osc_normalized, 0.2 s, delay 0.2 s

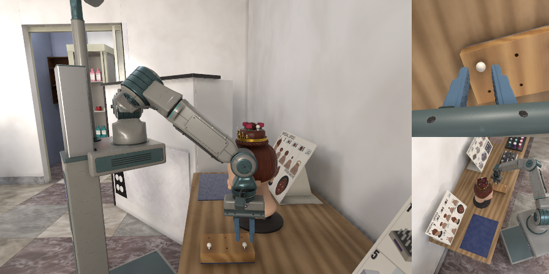R 185 -586 776, 2 -2 -100, -69 72 -3, 28. Camera -260 -1018 1183, 58 80 -18, 81 -59 -2

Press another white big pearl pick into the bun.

[-0.001, -0.001, -0.022, 0.000, 0.000, 0.000, 0.49]
